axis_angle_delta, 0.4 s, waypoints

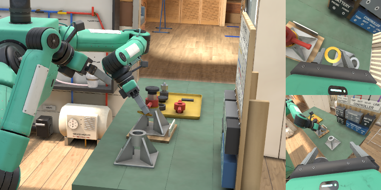R 366 -291 1219, 52 63 -57, 76 -65 -2, 110. L 499 38 1016, 58 -11 -80, 8 -98 20, 57. Camera 615 -1631 1559, -7 96 -28, 100 9 3

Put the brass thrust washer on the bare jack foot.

right position: 0.0 0.0 0.0; rotation: -0.98 0.20 0.09 0.1
left position: 1.5 -0.4 3.4; rotation: -0.61 0.64 0.47 22.1; gripper: 4.5
